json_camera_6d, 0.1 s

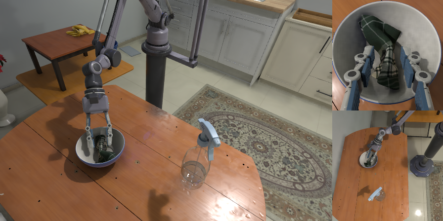R -213 99 653, 13 99 -5, -96 12 -25, 40. Camera 1377, 8 -74 -67
{"arm": {"position": [-0.213, 0.099, 0.653], "rotation": [0.242, -0.083, -0.967, -0.961, 0.117, -0.250], "gripper": 0.040}}

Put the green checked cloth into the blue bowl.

{"arm": {"position": [-0.213, 0.066, 0.638], "rotation": [0.242, -0.083, -0.967, -0.961, 0.117, -0.250], "gripper": 0.065}}
